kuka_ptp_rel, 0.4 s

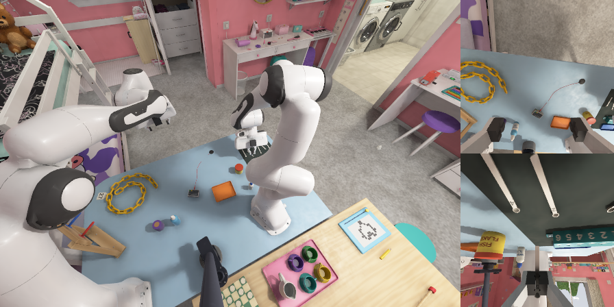R joints -49 17 25 142 -9 66 4, 343 -480 82, -64 24 -73, -34 -94 -1, 4. L joints 32 29 6 82 -3 69 39, 619 -63 302, 0 0 -100, 0 -100 0, 80. Camera -98 -39 904, 50 -32 -81, -54 -84 0

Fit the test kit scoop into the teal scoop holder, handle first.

R: PTP_REL {A1 3.04, A2 9.19, A3 -3.98, A4 -8.19, A5 -10.04, A6 20.71, A7 -3.44}
R: GRIP(0.1)
